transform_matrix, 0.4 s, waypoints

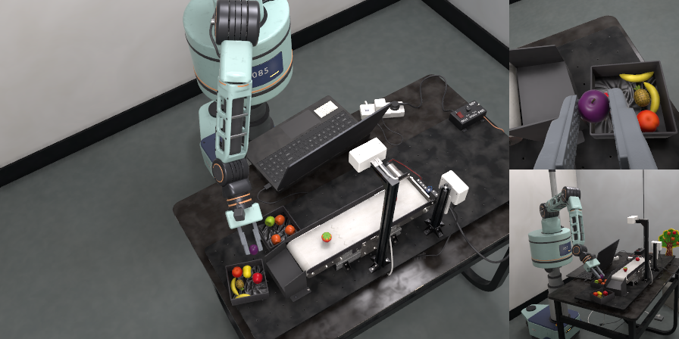R 702 -339 107, 79 -19 -59, -22 -97 1, 23. Camera 1394 -576 1460, -55 22 -80, 49 87 -10
matrix: 0.578 -0.223 0.785 0.702 -0.123 -0.975 -0.186 -0.339 0.807 0.011 -0.591 0.107; gripper: 0.023

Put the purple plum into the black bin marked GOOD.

matrix: 0.529 -0.323 0.785 0.744 -0.176 -0.946 -0.271 -0.391 0.830 0.005 -0.557 0.085; gripper: 0.000
